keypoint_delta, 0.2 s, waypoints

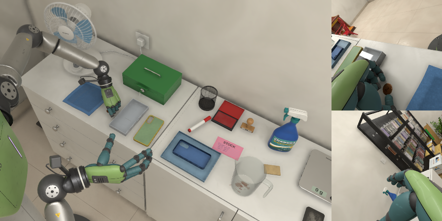R -72 764 457, 48 6 88, 88 -9 -47, 96, tips 15 -12 123, 21 106 124, 4 106 125, -13 107 122, -28 104 102. L -230 1275 949, -1 100 0, -42 0 91, 18, tips 17 -24 106, 17 -70 106, 7 -44 74, -10 -40 66, -22 -39 60. Camera 1270, 3 80 60, 100 -3 0

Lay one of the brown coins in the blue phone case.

R500500500 L499503500503500496498500506t501497500i500505501m500500499r500500500l501500499
